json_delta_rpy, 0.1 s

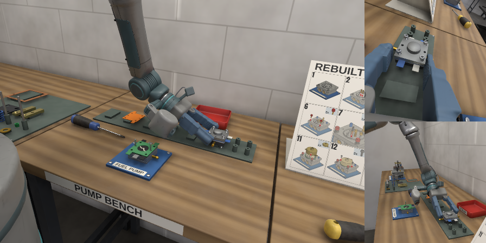R 556 -289 29, -4 -87 -50, -100 3 3, 64. Base. Camera -52 -417 372, 85 30 -43, 36 -93 7

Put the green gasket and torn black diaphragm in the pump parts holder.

{"arm": {"position": {"x": -0.1, "y": 0.7, "z": 8.8}}}
